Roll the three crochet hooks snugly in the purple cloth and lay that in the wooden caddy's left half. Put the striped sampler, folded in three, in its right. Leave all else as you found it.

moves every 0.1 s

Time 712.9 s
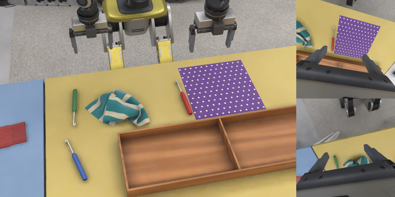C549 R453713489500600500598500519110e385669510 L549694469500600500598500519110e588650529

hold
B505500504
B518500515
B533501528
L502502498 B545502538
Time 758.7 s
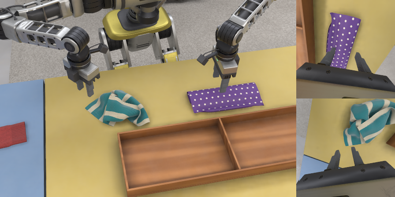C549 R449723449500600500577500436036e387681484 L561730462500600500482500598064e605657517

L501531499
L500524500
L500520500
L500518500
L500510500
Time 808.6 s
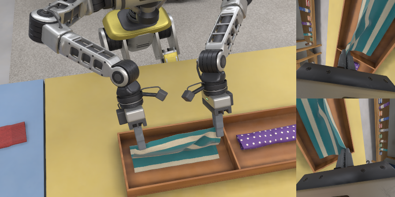C549 R496715387521583449516446418002e426663458 L551716399515584448484554583002e568661495

R502519488496500500500 L503518486494500499500
R501519495 L502518490496500499500
R499520506502500500500 L500519499501500500500
R497520514506500501500 L498519508505500501500
R496520519508500502500 L497519516508500502500e502501500
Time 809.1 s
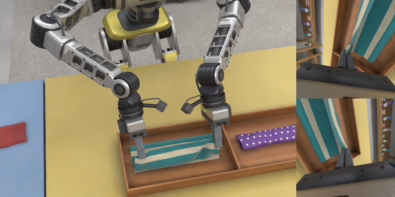C549 R495726389520585452516449416002e427666457 L551727398515585449484553583002e567668493

R496519521508500502500 L497519519509500502500
R495519521509500501500 L496518520509500502500
R495519520509500501500 L496519520509500502500
R496518520508500502500 L496518519509500502500
R497516518507500502500 L497516517508500501500
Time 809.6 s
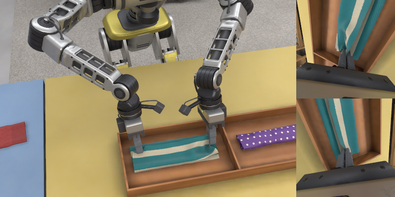C549 R493736400517592465518463409002e425669457 L549737409512593464482538591002e570668493

R498511511505500501500 L498510512505500501500
R499505505 L499505506503500501500
R500502502501500500500
hold
R500500500
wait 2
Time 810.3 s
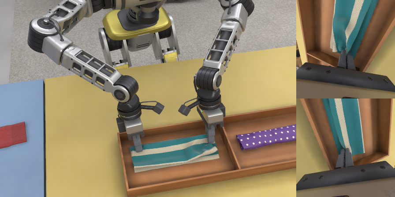C549 R493739402517594469518466408002e425670457 L549739411511594467482534592002e571669493

hold
R500500501500500500514 L499501502500500500514
R499500502 L499501503
R499500502
R499499501 L500500501
R498491503 L499492504
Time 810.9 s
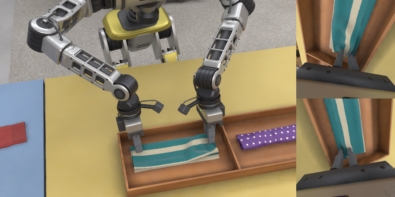C549 R493738403517594469518466408016e424670457 L549738411511594467482535592016e571668493

R497482506 L498482507
R496474509 L497473509
R495471511500500500509 L496471511500500500509
R493472517e487485510 L498472517
R492473523500500500522 L499473524501500500518
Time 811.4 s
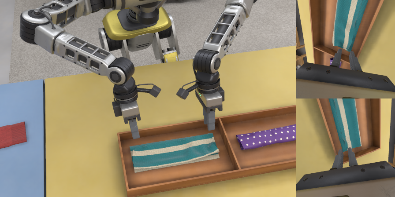C549 R490725409517593468518466408016e418664461 L547725418511594467482535592025e575658498

R490471530 L500471532
R488469533500500500517 L500468536500500500512
R488467535 L500466537e515468527
R489467535 L500467536
R490472530 L500473532
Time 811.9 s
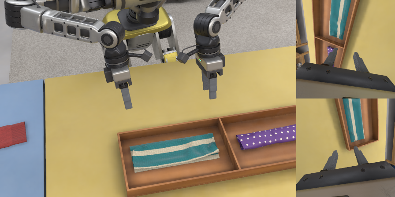C549 R484708427517593468518465408051e407659470 L547708437511594467482535592050e584641511

R492478523 L501479525
R495487514 L501487515
R498494506 L500493506
hold
L500500500
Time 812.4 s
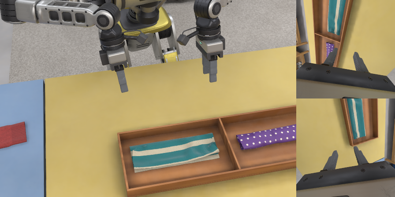C549 R482701434517593468518465408051e404658473 L547701444511594467482534592050e587637517

hold
hold
hold
hold
hold
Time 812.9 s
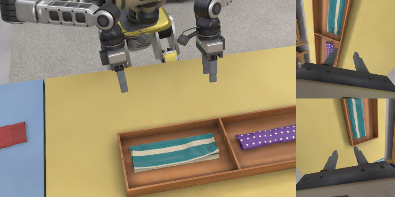C549 R482701434517593468518466408051e404658473 L547701444511594467482534592050e587637517

hold
hold
hold
hold
hold
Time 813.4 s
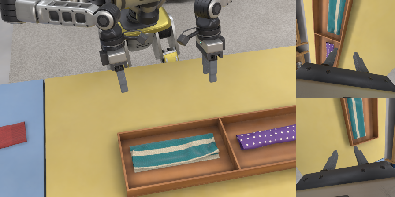C549 R482701434517593468518466408051e404658473 L547701444511594467482534592050e587637517

done
